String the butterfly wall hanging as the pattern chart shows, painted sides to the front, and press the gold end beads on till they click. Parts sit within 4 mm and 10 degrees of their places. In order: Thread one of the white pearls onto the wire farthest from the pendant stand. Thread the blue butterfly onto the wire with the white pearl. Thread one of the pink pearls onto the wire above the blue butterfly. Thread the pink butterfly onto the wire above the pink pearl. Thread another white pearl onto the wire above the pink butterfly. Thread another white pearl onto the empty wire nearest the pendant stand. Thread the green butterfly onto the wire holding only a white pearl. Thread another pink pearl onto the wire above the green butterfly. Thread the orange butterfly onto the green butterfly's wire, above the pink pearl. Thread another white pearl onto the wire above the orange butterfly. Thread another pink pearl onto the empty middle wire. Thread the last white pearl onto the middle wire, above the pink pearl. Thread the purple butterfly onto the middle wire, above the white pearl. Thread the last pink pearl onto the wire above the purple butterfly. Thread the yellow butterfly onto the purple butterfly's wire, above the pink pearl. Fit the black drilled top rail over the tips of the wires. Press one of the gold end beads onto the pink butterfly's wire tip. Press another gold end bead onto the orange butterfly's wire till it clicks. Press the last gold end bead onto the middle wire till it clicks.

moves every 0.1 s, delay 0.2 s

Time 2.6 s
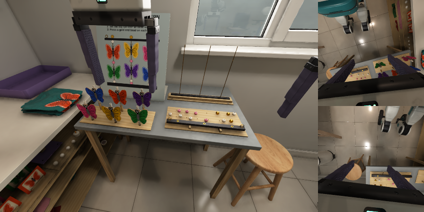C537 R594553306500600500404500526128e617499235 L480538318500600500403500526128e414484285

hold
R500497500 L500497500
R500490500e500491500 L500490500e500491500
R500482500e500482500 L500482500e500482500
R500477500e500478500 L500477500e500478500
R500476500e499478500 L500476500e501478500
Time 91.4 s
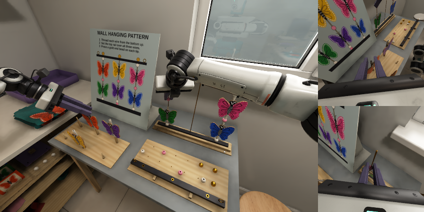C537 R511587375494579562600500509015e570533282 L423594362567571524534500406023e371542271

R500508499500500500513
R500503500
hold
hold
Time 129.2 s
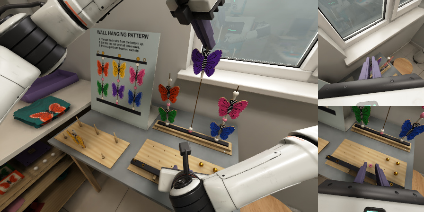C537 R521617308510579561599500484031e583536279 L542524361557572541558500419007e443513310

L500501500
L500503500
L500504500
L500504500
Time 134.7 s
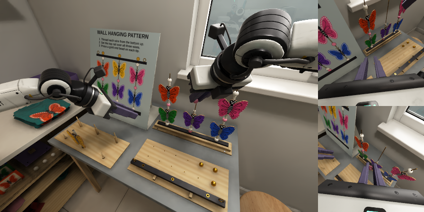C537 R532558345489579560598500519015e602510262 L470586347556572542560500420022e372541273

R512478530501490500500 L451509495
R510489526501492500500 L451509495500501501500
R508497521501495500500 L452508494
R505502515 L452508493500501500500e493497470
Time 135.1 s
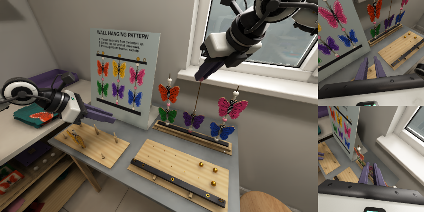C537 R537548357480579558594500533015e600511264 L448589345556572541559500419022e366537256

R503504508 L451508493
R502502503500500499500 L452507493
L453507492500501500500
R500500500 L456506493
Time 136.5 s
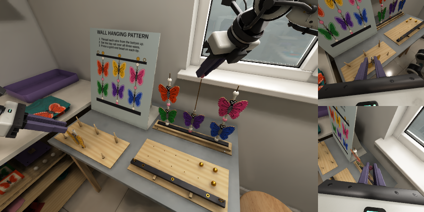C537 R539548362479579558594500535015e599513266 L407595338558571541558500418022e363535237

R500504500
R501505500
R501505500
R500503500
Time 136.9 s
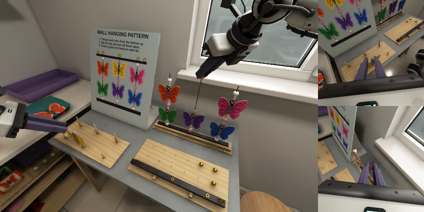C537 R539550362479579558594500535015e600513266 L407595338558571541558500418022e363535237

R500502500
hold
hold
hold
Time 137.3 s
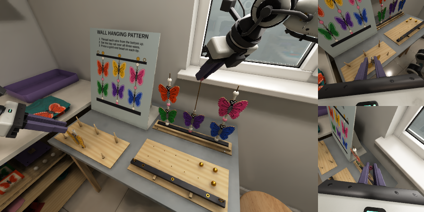C537 R539551362479579558594500535015e600514266 L407595338558571541558500418022e363535237

R500506500 L502503501
R500514500 L505507502501501500500
R500525501e504507500 L508510504
R500534500 L510512506
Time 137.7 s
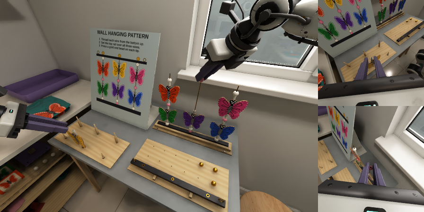C537 R539554362479579558594500535015e600515266 L408596339558571541557500418022e363535238

R499539500 L509511506
R500540500 L507509505
R500540500 L504506503
R500538500 L503503502500500500477
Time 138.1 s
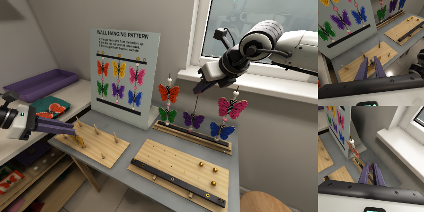C537 R539571362479579558594500535015e603521266 L412601341558571541557500418022e363536241

R500532500 L501501501
R500524500
R500514500
R500507499500500500513 L500500500
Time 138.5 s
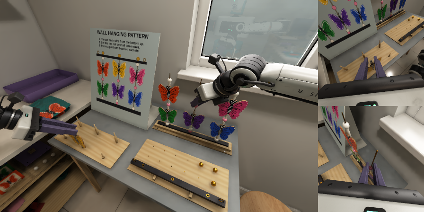C537 R539585362479579558594500535015e603528267 L413602342558571541557500418014e363536242

hold
R500500500
hold
hold
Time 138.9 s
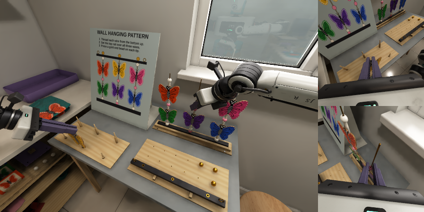C537 R539587362479579558594500535021e604529267 L413602342558571541557500418007e363536242

hold
hold
hold
R501497497 L500496500
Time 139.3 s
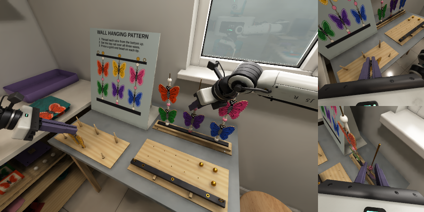C537 R539587362479579558594500535028e604529267 L413602342558571541557500418007e364536242

R502494493 L500491500e499504497
R504489488500499500500 L500484500e500503496
R504487483500497500500 L500479500
R501489478501494501500 L500475500
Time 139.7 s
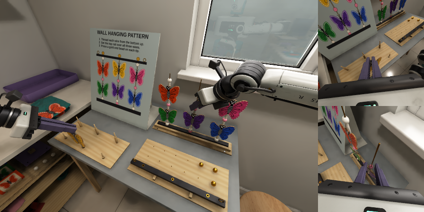C537 R540584359479579558594500535028e606528265 L413598342558571541557501418007e363537241

R497493474501490501510e517497483 L501471500
R491502469502486501500e517502483 L505470501
R485511466502484501500e518510483 L510469502
R482520464502484502500e515513485 L518467504
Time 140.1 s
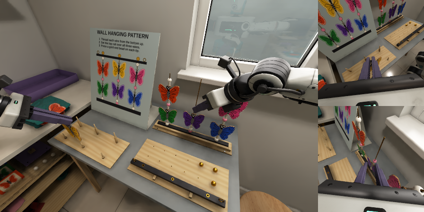C537 R538581347469577556587499549034e614527258 L413586342558571541557501418007e363536240

R481524463501484502500 L526467506
R480527462501485501500 L534467508
R479528463501485502500 L539467508
R479530463501486502500 L541468507
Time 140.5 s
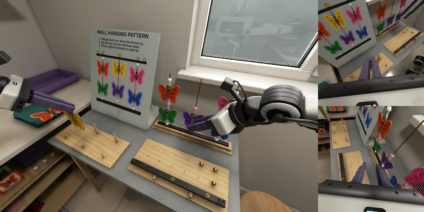C537 R530591331455575549573499568038e620533252 L424571344558571541557500418007e364536246

R481530464501487502500 L542469508
R482528466501488502500e503514495 L543471508
R484525470501489501500 L543472507
R488518478500492501500 L544473506500499500500
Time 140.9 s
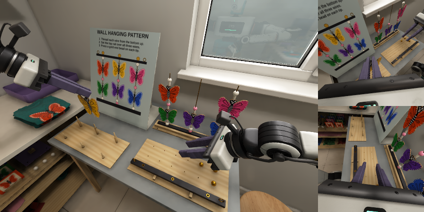C537 R521604315444572540558500581038e622541249 L443557348558571540557500418007e367537261

R493512486499495501500 L545473507
R497506493500497500500 L545474507
L545475507e526487537
L546476507e530484536
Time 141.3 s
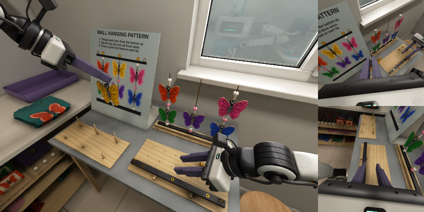C537 R518610308440572536551500586038e622544248 L463545351557571541558500418007e376535280

L547476506
L547478506
L547479507
L548480507
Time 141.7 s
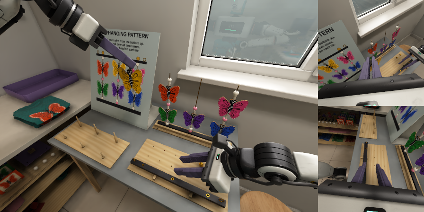C537 R518610308440572535551500586038e622544248 L484534353557571540558500418007e391528295

R500500500 L548482506
L549483506
L549484507
L550487506
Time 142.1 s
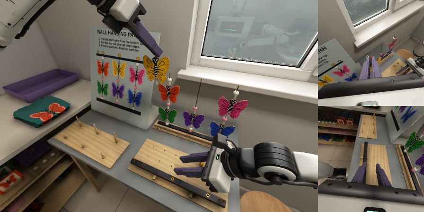C537 R518610308440572536551500586038e622544248 L506526356557572540558500418007e410520306

L550490506
L548493506
L545497506
L537502505
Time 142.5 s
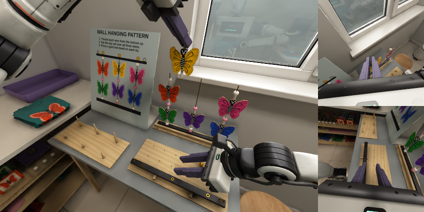C537 R518610308440572535551500586038e622544248 L528521359557572540558500418007e430514310

L528505504
L517505503
L508505501500500500500
L503503501
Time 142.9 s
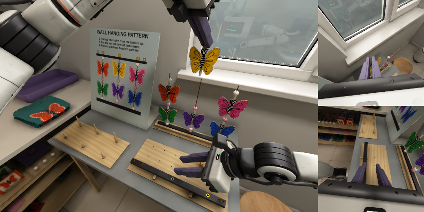C537 R518610308440572535551500586038e622544248 L541523361557571541558500418007e441513310

hold
hold
hold
L499501499
L499502499
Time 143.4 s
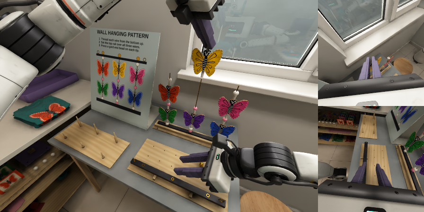C537 R518610308440572535551500586038e622544248 L542524361557571541558500418007e442513310

L500503500
L500504500
L500504500
L500504500
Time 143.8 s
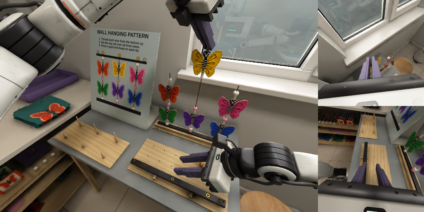C537 R518610308440572535551500586038e622544248 L541525361557571541558500418007e441513311

L500504500
L500503500
hold
hold
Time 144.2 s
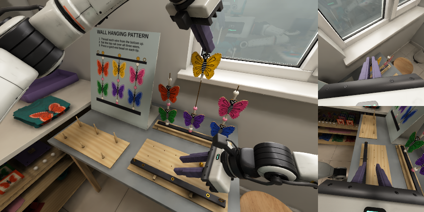C537 R518610308440572535551500586038e622544248 L542527361557571541558500418007e441514311

L500500500
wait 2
L500506500
L500513500500499500500
L500522500
L500530500500498500500
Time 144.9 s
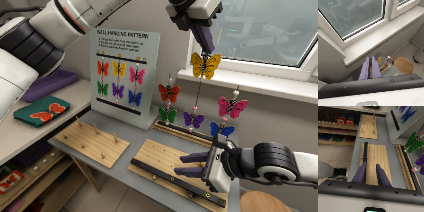C537 R518610308440572535551500586038e622544248 L541529361557571541558500419007e440516311

L500536501e491515504
L500537500499499500500e490515503
L499536500499498500500
L500534500
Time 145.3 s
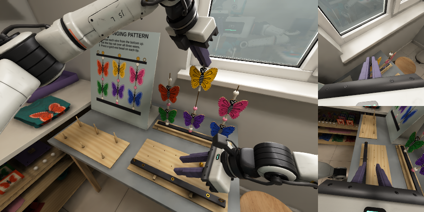C537 R518610308440572535551500586038e622544248 L542543361556571542560500420007e436523313

L500528500500499500500
L500520500
L500512500
L500506500500500500515
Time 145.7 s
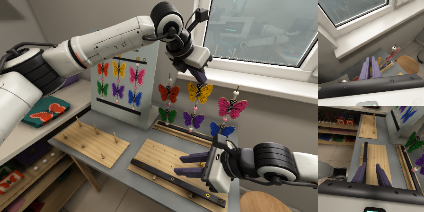C537 R518610308440572535551500586038e622544248 L541556361555571543562500421007e434529314

hold
hold
hold
hold
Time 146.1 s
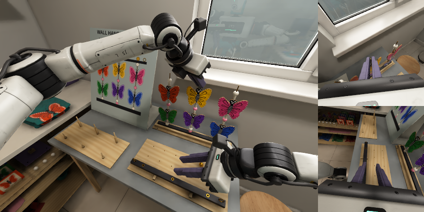C537 R518610308440572535551500586038e622544248 L541559361555571543562500421007e434529314

hold
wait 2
R499503497500499500500 L498497498
R498505493500497501500 L494493495
R497508489500495501500 L488488491
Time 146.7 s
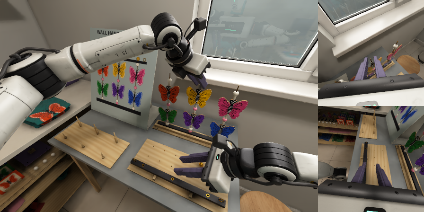C537 R518610308440572535550500586038e622544248 L541558361555571543562500421022e433529314

R496511487500495501500 L483485487
R497510489500495501500 L477485481
R498506492501496500500 L471485476
R499503496 L465487472
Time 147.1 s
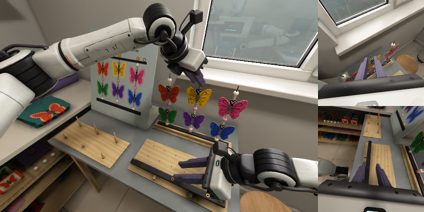C537 R516614303437571531544500590038e623546247 L535553356555571543562500421022e426527312

L463491469
L465493470499500501500
L468495473
L477497480
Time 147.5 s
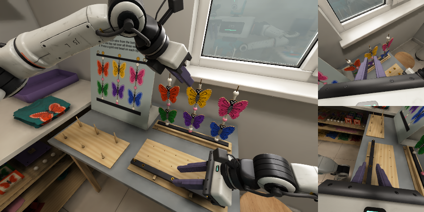C537 R516615301436571530542499591038e623547247 L520548343555571544562500422022e411526307

L485499488
L493500495e494497496
L498500498e498496498
hold
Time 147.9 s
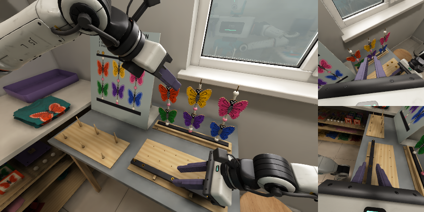C537 R516615301436571530542500591038e623547247 L511546336555571543562500422022e404525304

hold
R498504501
R496510501
R493516502
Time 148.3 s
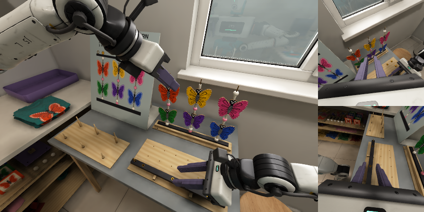C537 R516615301436571530542499591038e622547247 L511546335555572543562500422022e404525304

R491519503e492509510
R492518504e492509509
R493514503
R496510502
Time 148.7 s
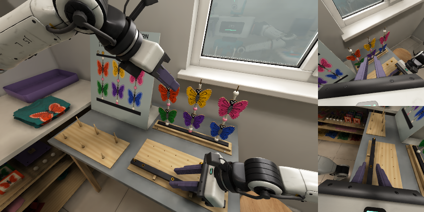C537 R513623302436571530542500591038e619552251 L511546335555572543562500421022e404525304

R497505502
R499502501
hold
hold
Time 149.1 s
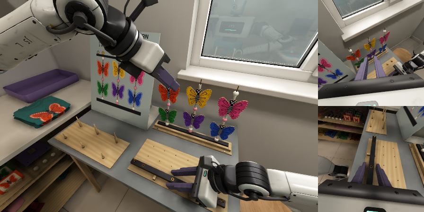C537 R511627303436571530542500591038e618554252 L511546335555572543562500421022e404525304

R500500500500500500462
hold
hold
hold
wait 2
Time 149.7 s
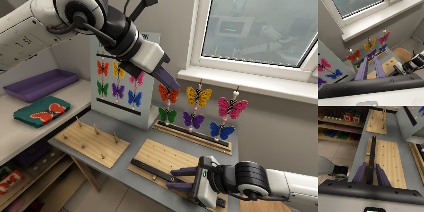C537 R511627303436571530542500591019e618554252 L511546335555572543562500421022e404525304

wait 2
R500496500
R500491500
R501484501
R502477503
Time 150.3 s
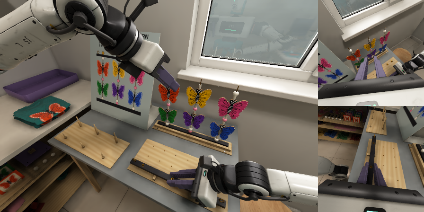C537 R511625303436571530542499591019e618553252 L511546335555572543562500421022e404525304

R504469507
R507464511e505473499
R511461516
R514459521
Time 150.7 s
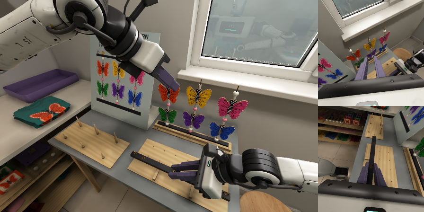C537 R513612306436571530542499591019e620545251 L511546335555572543562500421022e404525304

R517460524
R518461524
R518462525
R519463526
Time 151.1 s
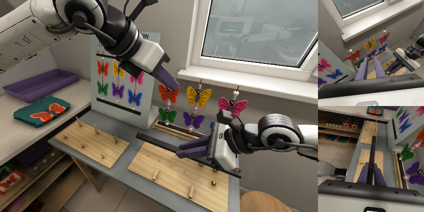C537 R520594316436571530542500591019e621537249 L511546335555572543562500421022e404525304

R520463527
R520463527
R520463526
R520463525e493485507
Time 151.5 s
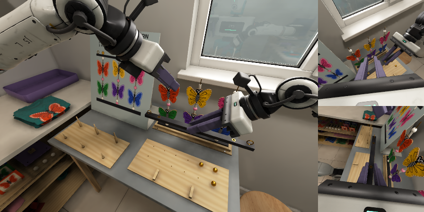C537 R529577328436571530542500591019e620533251 L511546335555572543562500421022e404525304

R520463525
R519463524
R518465522
R515468519
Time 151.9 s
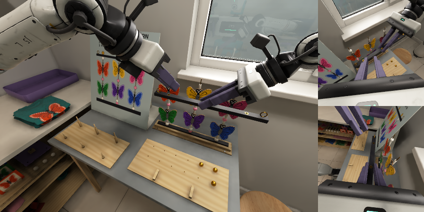C537 R538560339436571530542500591019e617527254 L511546335555572543562500421022e404525304

R511476513
R507485508
R503493504
hold
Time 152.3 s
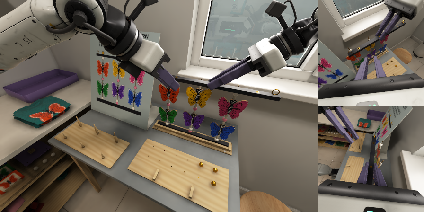C537 R543549345436571530542500591019e612523258 L511546335555572543562500421022e404525304

hold
hold
R499500504
R497500510
R494501516
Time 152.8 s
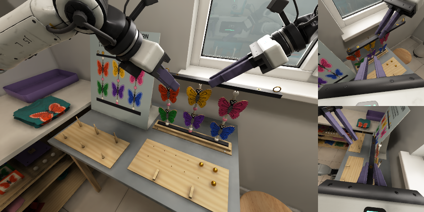C537 R543549346436571530542499591019e612523259 L511546335555572543562500421022e404525304

R492502521
R491502524
R491501523
R494501517
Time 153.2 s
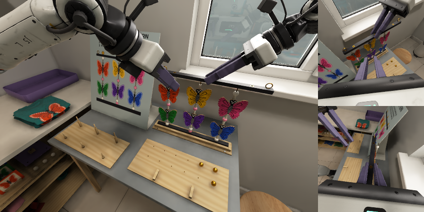C537 R540549353436571529542500591019e604522266 L511546335555572543562500422022e404525304

R496500511
R498500506
hold
hold
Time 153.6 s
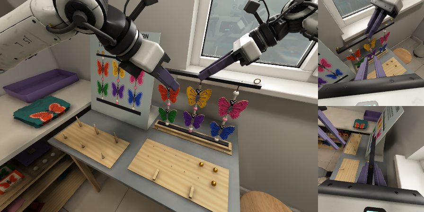C537 R537550360436571530542500591019e598522270 L511546335555572543562500421022e404525304

hold
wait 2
R501501500
R501502500
R500503500
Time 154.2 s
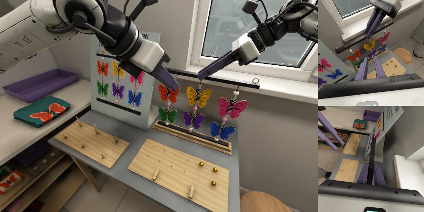C537 R537550360436571530542499591019e598522270 L511546335555572543562500421022e404525304

R500504500
R500504500
R500504500
R500503500
